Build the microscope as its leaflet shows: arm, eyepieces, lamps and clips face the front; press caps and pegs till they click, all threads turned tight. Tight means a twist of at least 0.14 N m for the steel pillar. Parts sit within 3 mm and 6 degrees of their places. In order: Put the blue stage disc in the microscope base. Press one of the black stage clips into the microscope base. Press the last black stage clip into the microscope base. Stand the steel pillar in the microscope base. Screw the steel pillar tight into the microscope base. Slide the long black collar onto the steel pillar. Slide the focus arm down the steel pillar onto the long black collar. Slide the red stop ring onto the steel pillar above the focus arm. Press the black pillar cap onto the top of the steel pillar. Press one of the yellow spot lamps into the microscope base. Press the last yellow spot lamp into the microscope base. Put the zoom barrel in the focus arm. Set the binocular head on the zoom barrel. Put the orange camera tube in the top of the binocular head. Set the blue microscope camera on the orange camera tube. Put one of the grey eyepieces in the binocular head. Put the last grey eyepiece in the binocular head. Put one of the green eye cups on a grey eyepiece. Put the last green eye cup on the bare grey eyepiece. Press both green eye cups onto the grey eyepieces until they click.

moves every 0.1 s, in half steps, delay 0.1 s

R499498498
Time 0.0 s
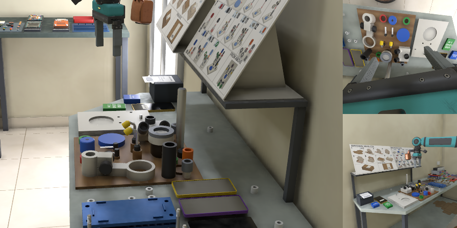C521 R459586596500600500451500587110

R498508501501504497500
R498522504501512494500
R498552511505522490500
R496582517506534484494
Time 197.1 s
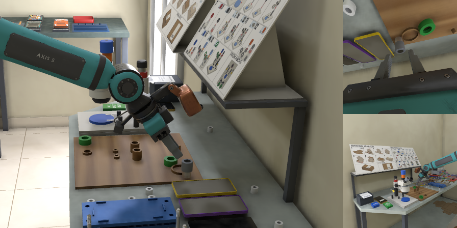C521 R509641551558581510482500598041

R500500500
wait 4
R498498501
hold
hold
hold
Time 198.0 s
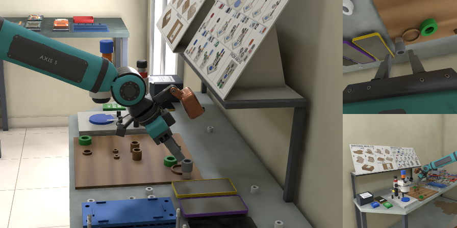C521 R510642551558581510482500598041

R510516505
R524534508503500501500
R533546510
R532544506
R521528503
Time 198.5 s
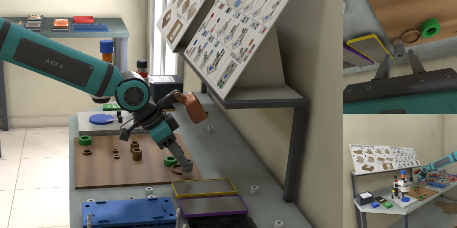C521 R513647552558581511482500598041

hold
hold
R498500501500500500479
hold
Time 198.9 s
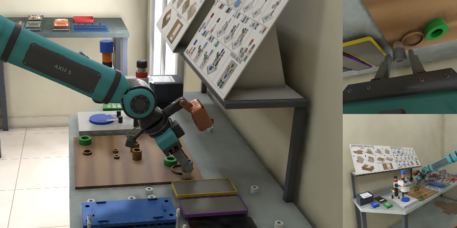C521 R516650552558581511482499598041

hold
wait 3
R493482500
R486464500
R466434506504502500500
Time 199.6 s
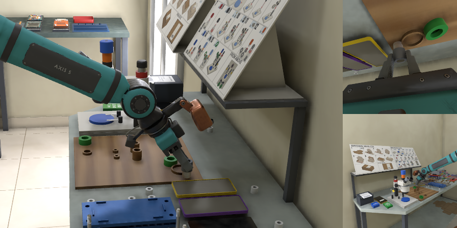C521 R515650552558581511482499598029

R441412516509504499500
R418400536512508497500
R404402555514512496500
R395414573513514491500
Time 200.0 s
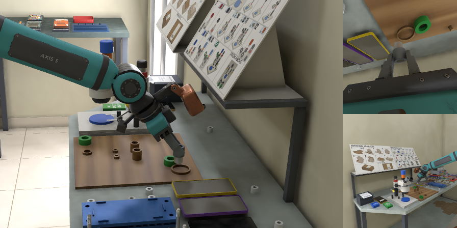C521 R508638554558580513484496599029

R390426585514514489500
R387436594509510485500
R388438596505506482500
R389432593498500478500
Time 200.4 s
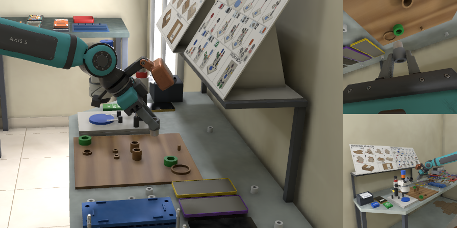C521 R491626567564576513492490599029

R390424588494494473500
R390418585492490469500
R390418585492490465500
R393426588495490463500
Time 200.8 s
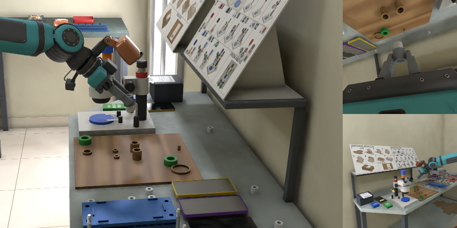C521 R473614582574566512489494599029

R398434592498490463500
R401444594502492463500
R404452598503494465500
R403460601505496463500
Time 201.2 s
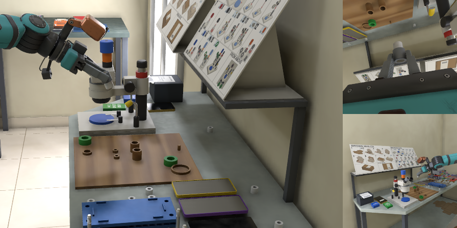C521 R456603596585550515484499599029

R402464606504496462500
R404470609506496461500
R407476610507496462500
R416482599507498467500
